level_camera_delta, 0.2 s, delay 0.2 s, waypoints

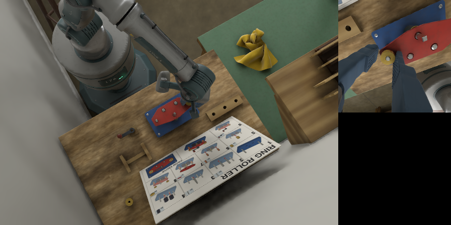R 58 941 210, -8 100 1, -99 -8 15, 34. Camera 1033, 0 98 18, 100 0 0

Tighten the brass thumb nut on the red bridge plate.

R502500498500492500482
